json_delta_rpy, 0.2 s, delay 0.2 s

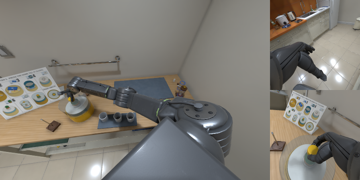R 680 53 193, -1 38 -93, 100 4 0, 29, tips 15 16 104, 21 57 105, 6 58 104, -9 36 47, -18 35 42. L 338 362 265, 37 20 -91, 59 -81 6, 81, tips 13 10 103, 18 -89 104, 3 -90 105, -11 -90 102, -24 -88 86. Base. Head -40 49. Camera 108 -49 702, 51 -43 -75, -64 -77 0

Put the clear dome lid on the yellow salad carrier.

{"right": {"position": {"x": 0.6, "y": 0.3, "z": 6.9}, "grip": 0.17}, "left": {"position": {"x": 0.3, "y": 0.0, "z": -0.1}}}
